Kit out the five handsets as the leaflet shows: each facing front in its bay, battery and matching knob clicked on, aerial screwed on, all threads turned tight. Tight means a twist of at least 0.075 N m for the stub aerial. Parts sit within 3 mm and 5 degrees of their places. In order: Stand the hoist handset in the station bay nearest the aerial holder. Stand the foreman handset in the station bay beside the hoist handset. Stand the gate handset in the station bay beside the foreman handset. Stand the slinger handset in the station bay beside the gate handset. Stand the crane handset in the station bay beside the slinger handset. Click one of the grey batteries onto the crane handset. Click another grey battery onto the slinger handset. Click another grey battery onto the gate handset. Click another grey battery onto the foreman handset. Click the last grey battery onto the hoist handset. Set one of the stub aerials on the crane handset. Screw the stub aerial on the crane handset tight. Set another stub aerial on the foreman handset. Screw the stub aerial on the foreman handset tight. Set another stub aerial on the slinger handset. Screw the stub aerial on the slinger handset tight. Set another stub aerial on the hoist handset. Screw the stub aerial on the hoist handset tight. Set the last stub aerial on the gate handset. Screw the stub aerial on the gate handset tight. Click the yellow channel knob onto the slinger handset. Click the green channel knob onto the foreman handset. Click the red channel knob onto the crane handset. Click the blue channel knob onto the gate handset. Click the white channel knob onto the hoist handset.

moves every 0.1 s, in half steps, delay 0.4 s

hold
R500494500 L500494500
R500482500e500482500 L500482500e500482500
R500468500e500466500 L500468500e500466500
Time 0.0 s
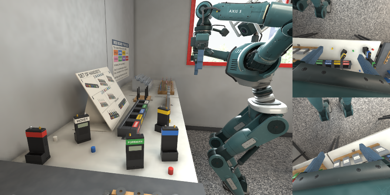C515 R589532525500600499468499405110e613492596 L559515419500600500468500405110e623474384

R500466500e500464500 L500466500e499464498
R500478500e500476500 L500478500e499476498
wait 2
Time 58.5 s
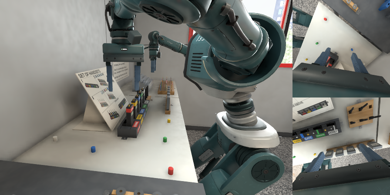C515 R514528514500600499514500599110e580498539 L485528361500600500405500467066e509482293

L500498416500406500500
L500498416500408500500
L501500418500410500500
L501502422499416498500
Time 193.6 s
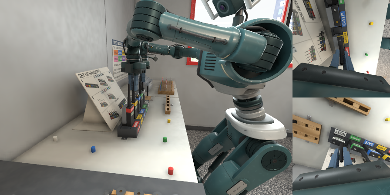C515 R496544501500600500537500407013e558497543 L485543434499600499584500446013e503481362

R500500500500610500500 L498500501500616500500
R498500501500610500500 L498500501502616499500e498510496
R500500500502610499500 L498500501503616501500
R500500500502610499500 L500500500501616502500
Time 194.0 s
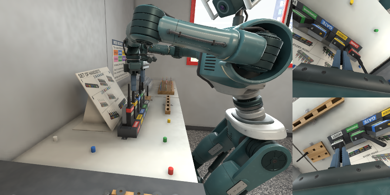C515 R496544500500600499457500410007e558496543 L485543433499600499513499401007e502484361

R501500502501610502500e503494501 L501500502501616502500e499508498
R501500502501610502500 L499500503503616501500
R500500500502610499500 L499498503502616499500
R498500501502610499500 L498498501503616501500e498506501
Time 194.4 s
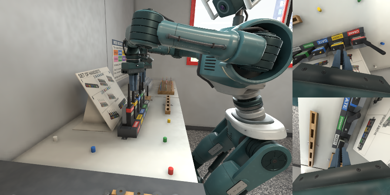C515 R496544500500600499404500472007e558496543 L485544433500600499432499427007e502487361

R500500500500610500500 L500498500501616502500
R501500502500610500500 L501498502501616502500
R500500500502610499500e500494500 L501500502503616501500e499506498
R500500500502610499500 L500500500502616499500
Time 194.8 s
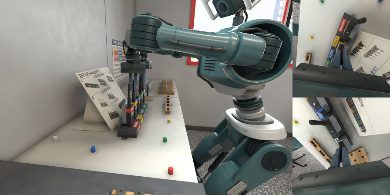C515 R496544500500600499415500553007e558496543 L485544433500600498400500507007e501489361

R502500499502610499500 L499500498501616502500
R503500501500610500500 L500498500501618502500
R500500500500610500500 L501498502500610500500e500502500
R498500501500612500500 L501498502502568499500
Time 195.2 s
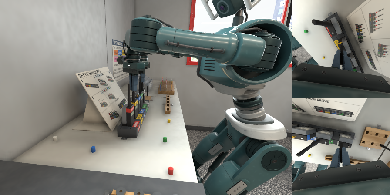C515 R496544501500600499482501598007e558495543 L485544433500600499442501581008e501490361

R498500501502604499500e500494500 L500498500502524499500
R501500502502564499500
R501502502501522502500
hold
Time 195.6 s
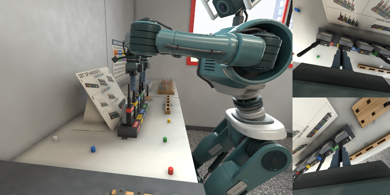C515 R496544500500600499561501579008e558495543 L485544433499600499519502598008e501492361

hold
hold
hold
L501498502
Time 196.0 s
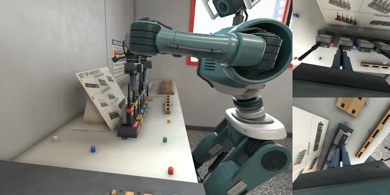C515 R496544500499600499586501550007e558494543 L485544433499600499523501597007e501492361

hold
hold
R499502503502550499500
R499502503502590499500
R500502500500566500500
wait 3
R500500500500500500514 L500498500500500500514
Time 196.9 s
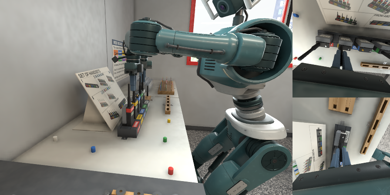C515 R496544501500600500598500519008e558495543 L485544433499600499523501597007e501492361

hold
R500500500 L500498500
hold
R500486500 L500486500
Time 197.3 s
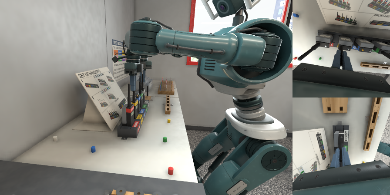C515 R496544501500600500600500509007e558495543 L485544433499600499523501597007e501492361

R500462500 L500460500
R501436502e501472497 L499428498
R501420506499496498500e500466496 L499402494500496500500
R502428519499486498500 L501396479500480500500
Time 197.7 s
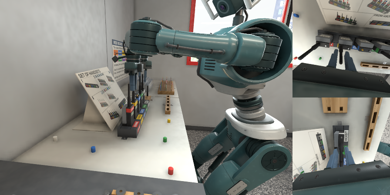C515 R496544501500600500600500509021e558495543 L485543434499600499523501597021e501492361

R505456540500472500500 L505408458500456500500
R508488565500454500500 L509432438500436500500e515458447
R512518587500438500500 L513458423500420500500e517468428
R513540600500430500504 L514480416499412498500e518482421
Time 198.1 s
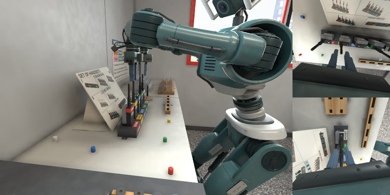C515 R496531501500600500599500510021e558489543 L485528433499600499522501598021e502485361

R515550603500426500500 L513494414499410498500e522490419
R515556603500426500500 L513502414499410498500e526496419
R514558601501428502500 L515506414499410498500e531500419
R513560600501428502500 L515510414499408498500e534502422
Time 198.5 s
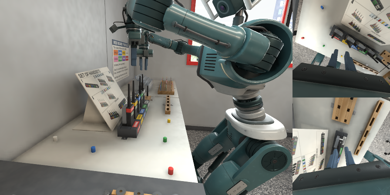C515 R498527515500600499591501542021e564490546 L487513420499600500476500597021e505476350

R513562600501428502500 L514512416500408500500e540504424
R514562595501430502500 L514514416499410498500e543506427
R514560591502434499500 L513514414499410498500e547510430
R511552575503446501500 L513516414499410498500e550514432
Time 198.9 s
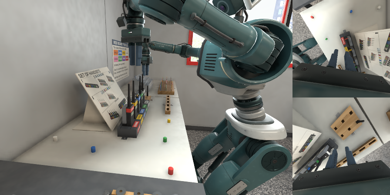C515 R501539538500600499555501583025e574495550 L491512402500600500420500560021e511475332

R506542550501462502500 L513516414499410498500
R504528527500478500500 L514516416498410501500
R500512509 L514518416498410501500
L513518414499410498500
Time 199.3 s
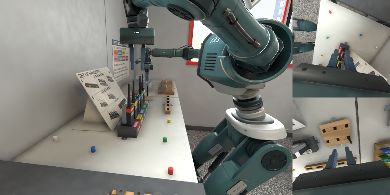C515 R504553559500600499506501600025e578499551 L494515383500600500400500494021e521477315

L515518414499410498500
L516518415500410500500
L514520416500410500500
L512520417500412500500
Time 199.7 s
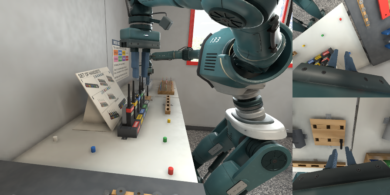C515 R504559566500600499487501599025e578500551 L497519364499600500427500432021e533482301

L511520420499416498500
L511520433497430499500
L507520455498450501500
L505516473500472500500
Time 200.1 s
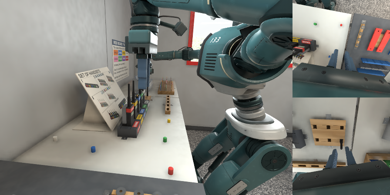C515 R504559566500600499487501599025e578500551 L500523345500600501487501401021e547490291

L502508490500488500500
hold
hold
L500498500
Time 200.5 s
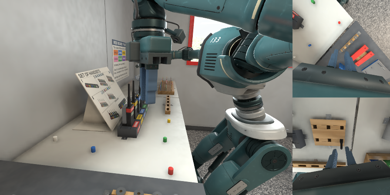C515 R504559566500600499487501599025e578500551 L503528331500600500539500408021e558496287

R500518500
R500548500
R501566502
R501564502501500502500
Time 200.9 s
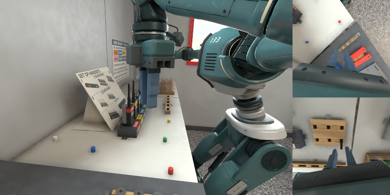C515 R504559566500600499487501599025e578500551 L503529330501600500544500410021e560497286

R500546500
R500520500
hold
R500500500
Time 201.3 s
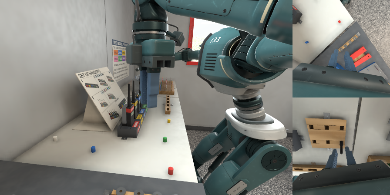C515 R504568566500600499487501599025e577502551 L503529330500600500544500410021e560497286

R500500500500500500474
hold
hold
hold
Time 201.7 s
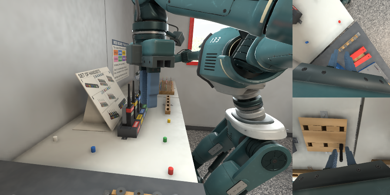C515 R504574566499600500487500599025e577504551 L503529329500600500544500410021e560497286

hold
hold
hold
hold
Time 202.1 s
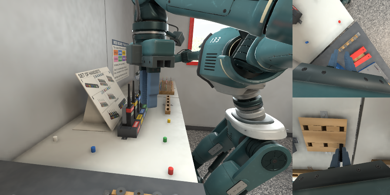C515 R504574566499600500487500599007e577504551 L503529330500600500544500410021e560497286

R500470500
R498438496500496500500
R492414477500480500500
R486404456499458498500
R479410431501434497500
R473428409500416500500
R471446401500408500500e472480491
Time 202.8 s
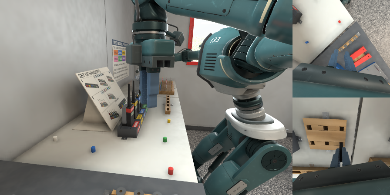C515 R504568566499600500486500599007e578502551 L503529330501600500544500410021e560497286

R471458399499406498500
R471466401499406498500
R473474400497406499500
R473478400498406501500
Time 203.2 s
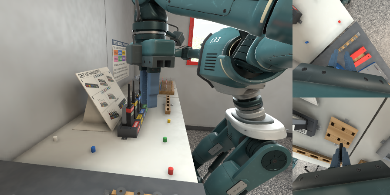C515 R500549551499600500443499582007e576498550 L503529329501600500544500410021e560497286

R475480399500406500500
R476484401500406500500e445486473
R478486400499406498500e449484471
R479488399500406500500
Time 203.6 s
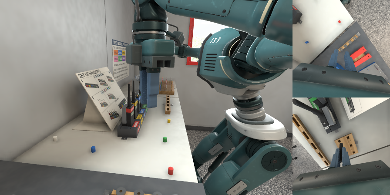C515 R494541529499600500403500523007e567495547 L503529330501600500544500410021e559497286

R479490399498404501500
R481492398497404499500
R484494399500406500500
R488496399500406500500
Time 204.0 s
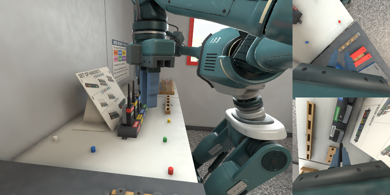C515 R489537507500600500412500453007e555492542 L503529330500600500544500410021e559497286

R495498399500406500500
R504500399498410501500e457496451
R512502404498416501500e463496453
R524504429500438500500e477498469
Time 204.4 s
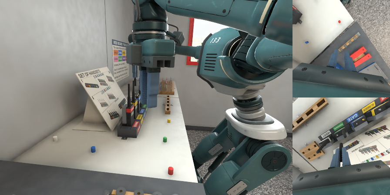C515 R485535484500600500466500406007e542492532 L503529330501600500544500410021e559497286

R534506455500462500500
R524504480498482501500
hold
R500500500
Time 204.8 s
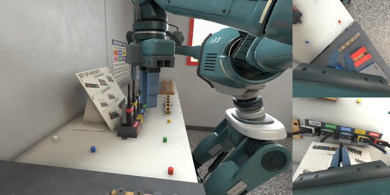C515 R486535462500600499534500406007e532491521 L503529330500600500544500410021e560497286

hold
R500502500
R500510500502500499500
R500518500
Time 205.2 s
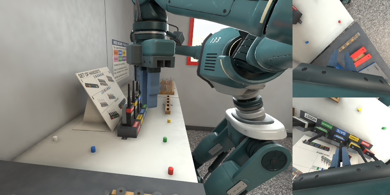C515 R490536456499600499550500414007e531491520 L503529330501600500544500410021e560497286

R500520500
R500518500
R500516500
R500514500499500498500
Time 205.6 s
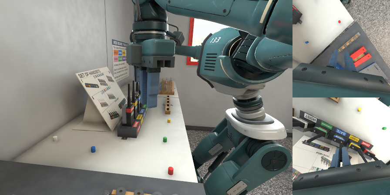C515 R490537456500600500550500414007e531492519 L503529330500600500544500410021e560497286

R500512500
R500510500
R500506500
R500504500
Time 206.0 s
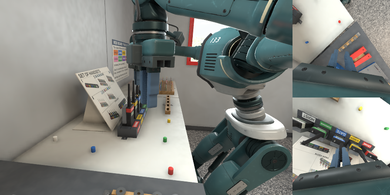C515 R490541456500600500550500414007e531493519 L503529330500600500544500410021e560497286

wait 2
R500504500500548500500
R500504500500594500500
R498504501500610500500
R498504501500612500500e499494498
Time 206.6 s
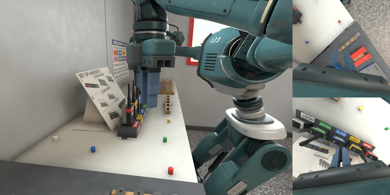C515 R490542456500600499550499414007e531494520 L503529330500600500544500410021e560497286

R500504500500614500500
R500504500500614500500
R498504501500612500500
R498504501502612499500e498492496
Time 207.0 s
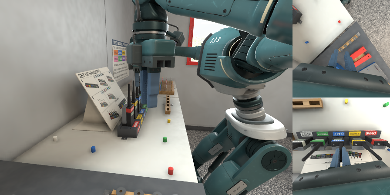C515 R490542456500600499497499400007e531494520 L503529329500600500544500410021e560497286

R500504500502614499500
R500504500501614502500
R498504501500614500500
R498504501500614500500e503488501
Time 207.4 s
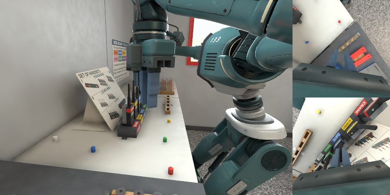C515 R490542456500600499423500436007e531493520 L503529329500600500544500410021e560497286

R498504501502612499500
R500504500502612499500
R500504500500612500500
R500504500500612500500
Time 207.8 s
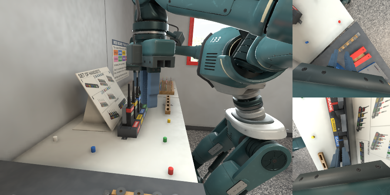C515 R490542456500600499401500517007e531492520 L503529330500600500544500410021e560497286

R498504501502614499500
R498504501502614499500
R501504502500614500500e502488499
R501504502500614500500
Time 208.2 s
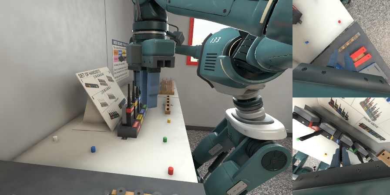C515 R490543456500600499447501585007e531490520 L503529330500600500544500410021e560497286

R500504500500612500500
R498504501502612499500
R500504500502614499500
R501504502500614500500
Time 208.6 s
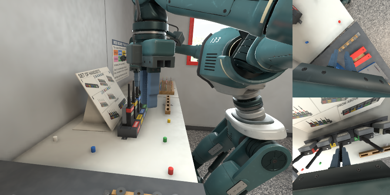C515 R490543456500600499529501596007e532488519 L503529329500600500544500410021e560497286

R501504502500612500500e501488497
R499504503500596500510
R498504501500516500507
R500504500500430500500
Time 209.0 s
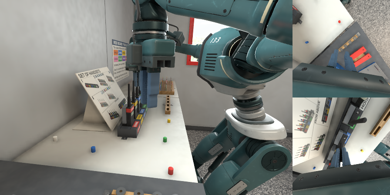C515 R490543456500600500591500541007e532486519 L503529329500600500544500410021e560497286

R500500500500390500500
R500498500500384500500
R500500500500382500500
R500500500500382500500e501502502
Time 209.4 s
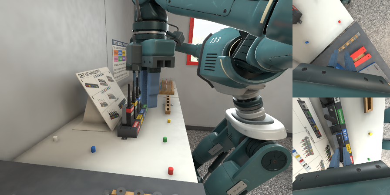C515 R490543456500600499599500488014e532485519 L503529329500600500544500410021e560497286

R500500500500382500500
R500500500500382500500
R500502500500382500500
R500500500500384500500
